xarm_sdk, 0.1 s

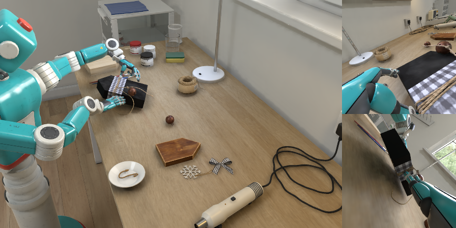R 236 277 21, 6 38 -92, 16 91 38, 20, tips 36 69 49, 17 95 61, 3 104 64, -11 96 64, -27 82 55. L 199 480 59, 24 -57 -78, -92 -39 0, 63, tips 8 7 81, 16 -70 82, 4 -70 83, -6 -26 44, -14 -25 39. Camera 853 -563 708, -33 76 -56, 92 40 -1
right.set_servo_cartesian([235.6, 277.3, 21.0, 157.6, -0.2, 170.0])
right.set_gripper_position(274)
right.move_thumb(36.4, 69.0, 48.6)
right.move_index(17.2, 95.1, 60.8)
right.move_middle(3.2, 103.6, 64.4)
right.move_ring(-11.2, 95.9, 63.9)
right.move_little(-26.7, 82.1, 55.2)
left.set_servo_cartesian([198.8, 480.1, 58.9, 179.8, -38.4, -66.8])
left.set_gripper_position(850)
left.move_thumb(8.4, 7.1, 81.2)
left.move_index(15.9, -70.2, 81.9)
left.move_middle(4.2, -70.1, 83.2)
left.move_ring(-6.3, -26.3, 43.8)
left.move_little(-14.1, -25.5, 39.5)

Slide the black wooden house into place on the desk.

right.set_servo_cartesian([233.4, 279.0, 19.6, 157.4, 0.6, 170.5])
right.set_gripper_position(283)
right.move_thumb(36.5, 69.4, 48.8)
right.move_index(23.2, 98.1, 58.8)
right.move_middle(4.2, 101.6, 66.4)
right.move_little(-26.8, 82.4, 55.4)
left.set_servo_cartesian([199.0, 480.1, 56.6, 179.8, -38.5, -66.4])
left.set_gripper_position(702)
left.move_thumb(20.2, 2.7, 82.1)
left.move_index(15.9, -70.1, 81.9)
left.move_middle(4.2, -70.3, 83.2)
left.move_ring(-6.3, -26.1, 43.2)
left.move_little(-14.4, -26.1, 39.1)
